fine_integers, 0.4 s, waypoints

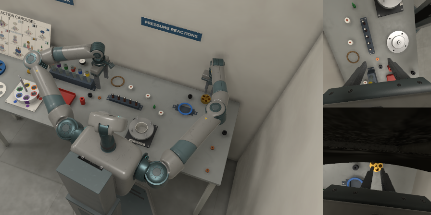R 801 -238 93, 0 0 -100, 7 -100 0, 26. L 468 328 201, 0 0 -100, -100 -6 0, 80. Base. Camera -421 -423 1623, 52 21 -83, 46 -89 6
80103,-23832,9330,31364,1084,-41,2591,46847,32820,20118,-22905,21493,56,7976,0,0,0

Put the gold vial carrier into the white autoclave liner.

80012,-23390,6240,31362,1083,-40,2591,46850,32824,20113,-22897,21483,76,7976,0,8,-2
